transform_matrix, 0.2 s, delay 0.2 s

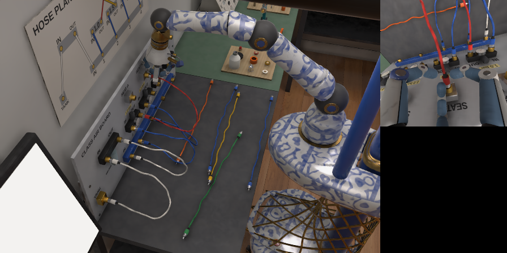R 651 193 1096, 15 4 -99, 51 86 11, 24, tips 0 -21 132, 18 11 132, -16 4 128. Base. Camera -54 1099 2029, 36 -59 -72, -86 -52 -1
matrix: -0.850 0.506 0.148 0.651 0.516 0.856 0.036 0.193 -0.109 0.107 -0.988 1.096; gripper: 0.024; thumb: 0.000 -0.021 0.132; index: 0.018 0.011 0.132; middle: -0.016 0.004 0.128
base: 0.000 0.000 0.000

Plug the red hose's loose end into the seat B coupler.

matrix: -0.854 0.501 0.140 0.649 0.510 0.859 0.036 0.194 -0.102 0.102 -0.990 1.094; gripper: 0.038; middle: -0.029 0.026 0.136
